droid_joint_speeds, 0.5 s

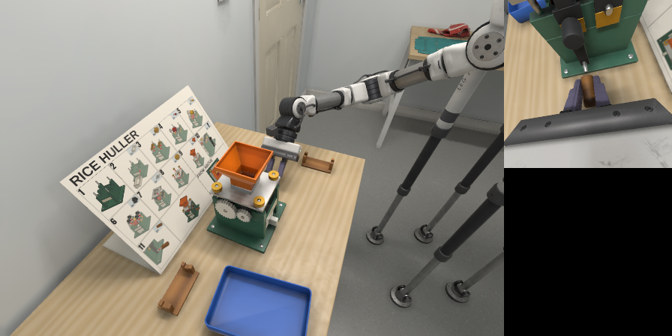R joints 66 49 -87 103 -105 62 146, 772 75 44, 32 63 -70, 89 -46 -1, 21. Torso joints 660. Base. Camera 841 610 614, -1 -72 -69, -100 4 -2

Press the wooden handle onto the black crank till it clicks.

[-0.12, 0.01, 0.03, -0.05, -0.04, -0.03, 0.06, 1.00, 0.000, 0.000, 0.000, 0.000]
